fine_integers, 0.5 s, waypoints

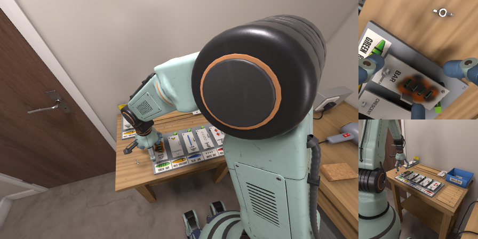R 363 234 66, 1 -1 -100, 100 8 1, 71, tips 0 -52 147, 34 20 142, -35 20 142. Base. Head -16 50. Camera 49 189 621, 62 -18 -77, -28 -96 0
36336,23368,6597,21247,23030,8,7141,0,-5153,14656,3431,1981,14185,-3467,1988,14200,0,0,0,-2787,8724

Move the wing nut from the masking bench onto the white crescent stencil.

35364,30474,5080,28525,13017,-21,3620,0,-2946,13280,2134,1190,13290,-1988,1176,13273,-9,9,0,-2806,8701
